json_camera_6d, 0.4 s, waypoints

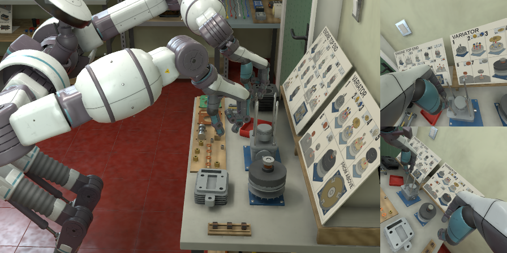R 99 3 1227, 1 87 49, 96 -16 25, 8, tips 21 38 153, 23 79 154, 9 54 93. L 214 -106 1542, 9 94 33, -92 20 -32, 0, tips 22 -46 153, 24 -72 155, 9 -56 78. Base. Camera 896, -1 -87 -49
{"right": {"position": [0.099, 0.003, 1.227], "rotation": [-0.294, -0.467, 0.834, 0.956, -0.156, 0.249], "gripper": 0.008, "thumb": [0.021, 0.038, 0.153], "index": [0.023, 0.079, 0.154], "middle": [0.009, 0.054, 0.093]}, "left": {"position": [0.214, -0.106, 1.542], "rotation": [0.370, 0.271, -0.888, -0.924, 0.202, -0.324], "gripper": 0.000, "thumb": [0.022, -0.046, 0.153], "index": [0.024, -0.072, 0.155], "middle": [0.009, -0.056, 0.078]}, "base": [0.000, 0.000, 0.000]}

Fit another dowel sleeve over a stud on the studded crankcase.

{"right": {"position": [0.100, 0.004, 1.226], "rotation": [-0.294, -0.467, 0.834, 0.956, -0.156, 0.250], "gripper": 0.009, "thumb": [0.021, 0.038, 0.153], "index": [0.023, 0.079, 0.154], "middle": [0.009, 0.054, 0.093]}, "left": {"position": [0.215, -0.058, 1.572], "rotation": [0.311, -0.112, -0.944, -0.923, 0.201, -0.328], "gripper": 0.000, "thumb": [0.023, -0.054, 0.151], "index": [0.025, -0.065, 0.153], "middle": [0.009, -0.056, 0.078]}, "base": [0.000, 0.000, 0.000]}
